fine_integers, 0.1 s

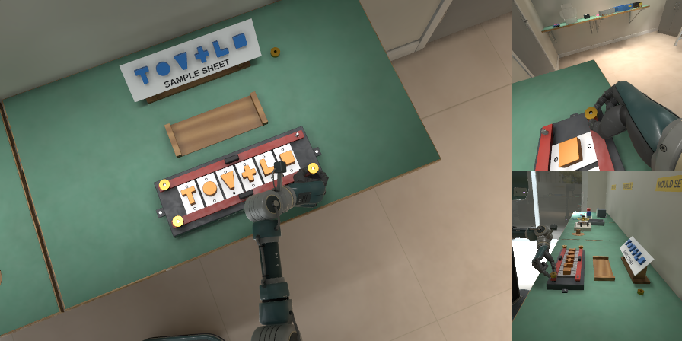R 597 -468 64, 68 -20 -71, -29 -96 -1, 11, tips 13 29 123, 15 65 125, 6 45 62, -10 43 56, -22 42 51. Base. Camera 213 -291 1485, 27 -2 -96, -7 -100 0
59720,-46845,6371,27832,-4099,11496,1068,1343,2904,12313,1529,6463,12489,647,4481,6244,-1043,4302,5567,-2177,4160,5096,0,0,0

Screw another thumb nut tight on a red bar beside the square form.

59954,-46862,6648,27824,-4056,11533,1279,1443,2704,12313,1543,6495,12495,644,4490,6248,-1067,4332,5522,-2132,4155,5102,-25,8,-4
